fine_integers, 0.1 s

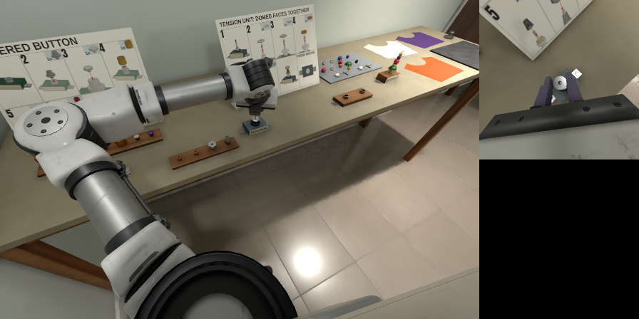R 768 -214 949, 59 -24 -78, -38 -93 0, 26. Base. Camera 244 -20 1351, 62 -16 -77, -26 -97 0
76820,-21440,94856,27938,-5465,9941,2582,0,0,0

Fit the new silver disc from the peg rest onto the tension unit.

76842,-21461,94317,27929,-5458,9951,0,0,0,0
